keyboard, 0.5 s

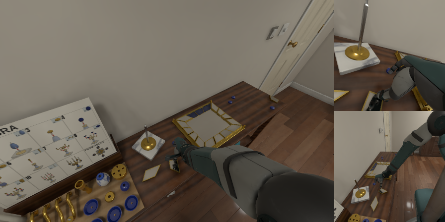R 41 659 343, -24 97 3, 5 -2 100, 39, tips 15 10 125, 16 84 126, 7 43 74. Base. Head 57 46. Camera 1514, 0 72 70, 100 0 0

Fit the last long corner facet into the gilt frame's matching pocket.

> a80 f5 s72 q18 l5
